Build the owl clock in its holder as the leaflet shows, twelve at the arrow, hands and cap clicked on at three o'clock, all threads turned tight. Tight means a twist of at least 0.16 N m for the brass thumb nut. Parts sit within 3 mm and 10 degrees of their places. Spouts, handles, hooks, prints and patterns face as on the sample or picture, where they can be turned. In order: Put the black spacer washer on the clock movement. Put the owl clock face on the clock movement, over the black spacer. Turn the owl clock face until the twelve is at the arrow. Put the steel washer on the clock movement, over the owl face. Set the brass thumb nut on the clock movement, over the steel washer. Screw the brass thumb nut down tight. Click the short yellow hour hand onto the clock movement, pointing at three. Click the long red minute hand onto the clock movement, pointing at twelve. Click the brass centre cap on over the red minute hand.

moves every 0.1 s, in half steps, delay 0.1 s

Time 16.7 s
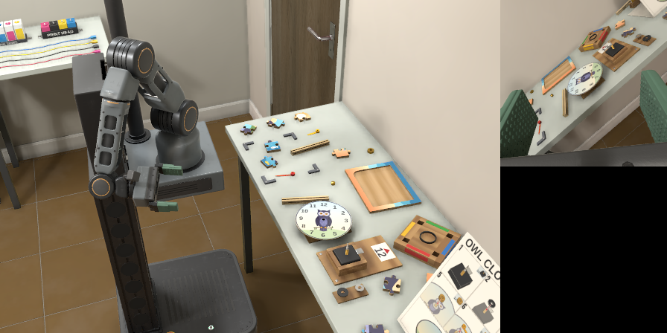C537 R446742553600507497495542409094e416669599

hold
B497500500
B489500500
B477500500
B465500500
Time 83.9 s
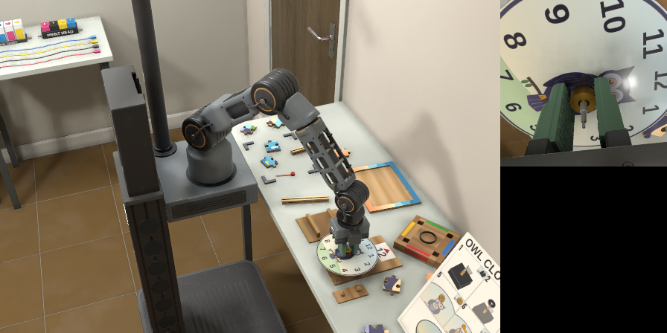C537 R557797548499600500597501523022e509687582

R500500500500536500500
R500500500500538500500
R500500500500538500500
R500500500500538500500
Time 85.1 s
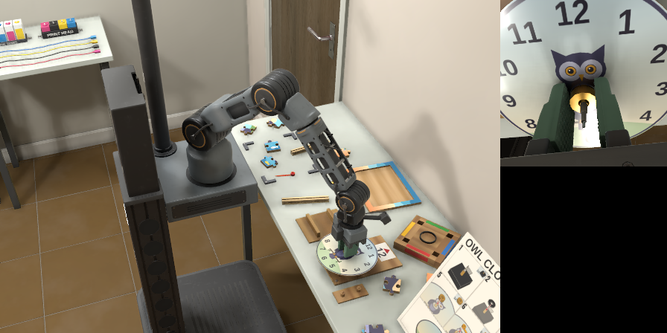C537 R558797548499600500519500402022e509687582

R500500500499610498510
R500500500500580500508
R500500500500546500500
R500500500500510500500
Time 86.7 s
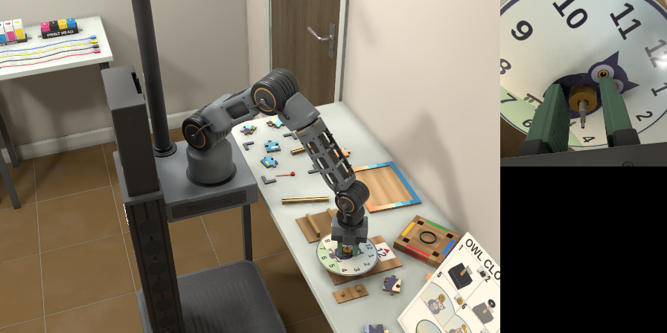C537 R558797548499600499600501498030e509687582

R500500500501384502500
R500498500501386502500
R500500500500390500500
R500500500500416500500
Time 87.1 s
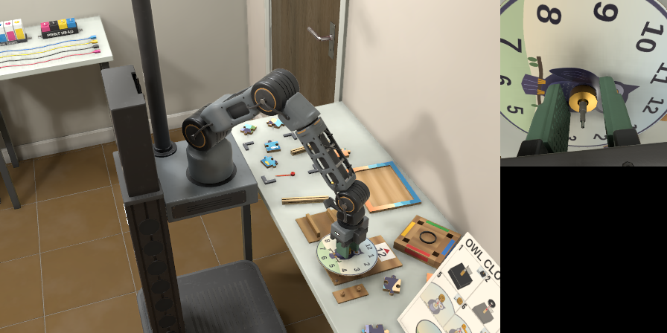C537 R558797548499600500569501572030e509687582

R500500500500444500500
R500500500500458500500
R500500500500462500500
R500500500500464500500
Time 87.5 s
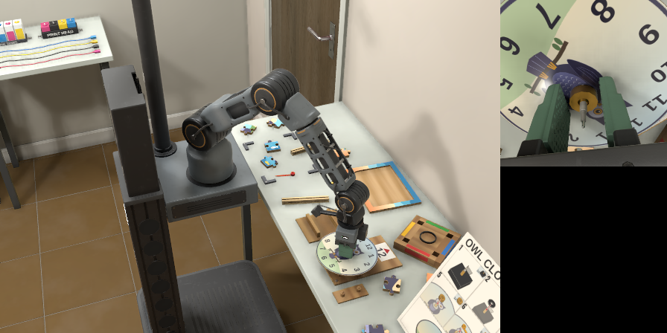C537 R557797548500600500530500595030e509687582

R500500500500458500500
R500500500500432500500
R500500500500404500500
R500500500500388500500
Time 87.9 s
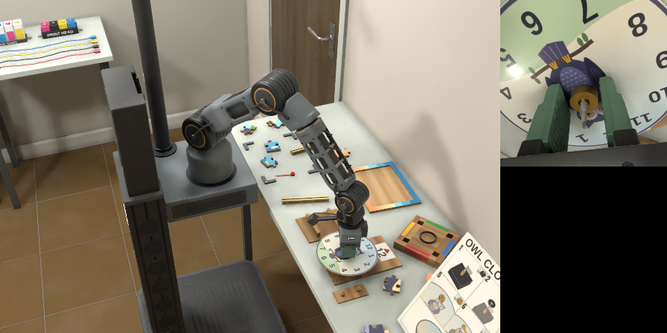C537 R558797548500600500492500600030e509687582

R500500500498386501500
R500498500498386501500
R500498500501384502500
R500500500501384502500
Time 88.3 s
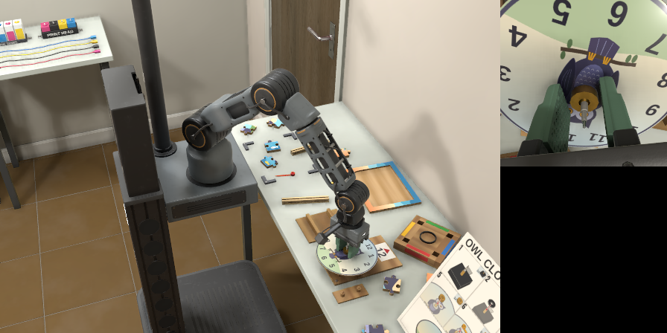C537 R558797548499600500415499553030e509687582

R500502500500386500500
R500500500500386500500
R500498500500384500500
R500500500500384500500
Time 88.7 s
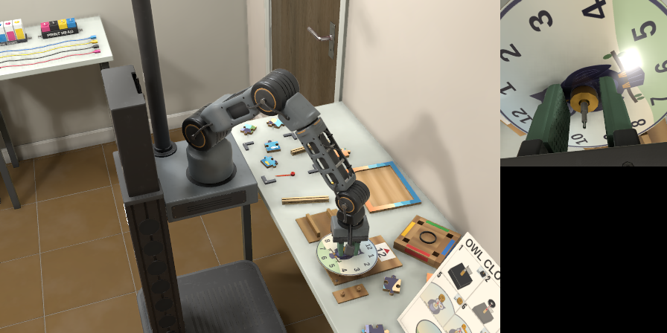C537 R558797548499600500404499473030e509687582

R500500500500392500500
R500500500500432500500
R500500500500474500500
hold
